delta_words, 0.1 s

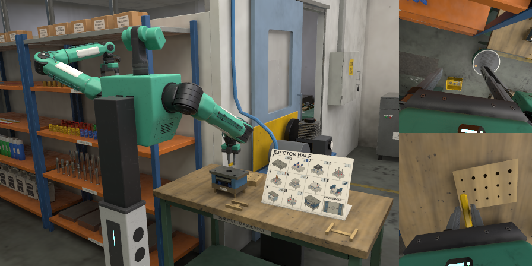R 180 652 2056, 4 100 8, 88 0 -48, 25. L -536 131 2058, 0 100 0, 82 0 -58, 110. Base. Camera 773, -1 22 98, 100 4 0

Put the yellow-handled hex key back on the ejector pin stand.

R up 32 near 1 tipaway 0 L right 0 tipaway 0 B500500500
